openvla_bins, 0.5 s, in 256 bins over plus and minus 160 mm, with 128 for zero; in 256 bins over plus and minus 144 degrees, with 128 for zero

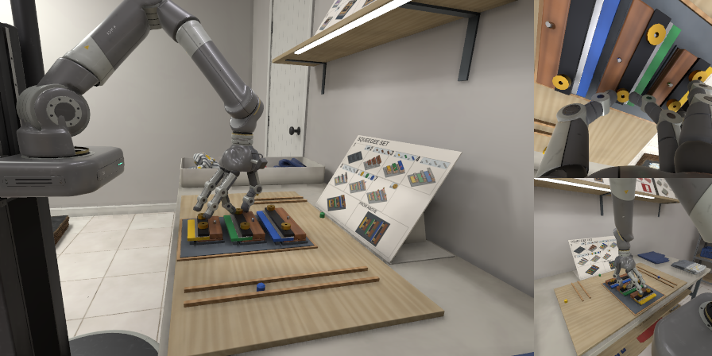R -81 79 819, -7 98 20, -79 7 -61, 19, tips 0 -22 176, 30 111 168, 0 20 178, -30 110 168. Base. Camera 341, 4 -97 -23

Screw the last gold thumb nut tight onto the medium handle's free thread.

128 128 128 126 181 141 7 128 128 128 128 128 128 128 128 128 128 128 128 128 128 128
